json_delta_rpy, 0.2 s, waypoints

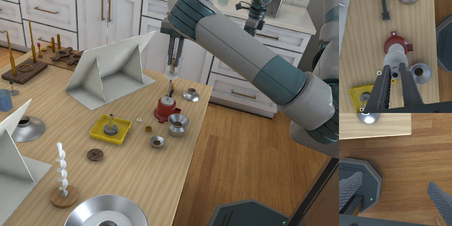R 419 -369 258, 0 0 -100, 0 -100 0, 128. L 626 -25 262, 0 0 -100, -98 -21 0, 18. Base. Camera 217 970 791, 29 -76 -59, -88 -45 14

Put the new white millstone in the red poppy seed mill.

{"right": {"position": {"x": -0.1, "y": -0.2, "z": 0.0}, "rotation": {"roll": -0.1, "pitch": -0.1, "yaw": 0.0}}, "left": {"position": {"x": -3.9, "y": 2.5, "z": -5.6}, "grip": 0.00}, "base": {"forward": 0.1, "left": 0.1, "turn_left": 0.0}}
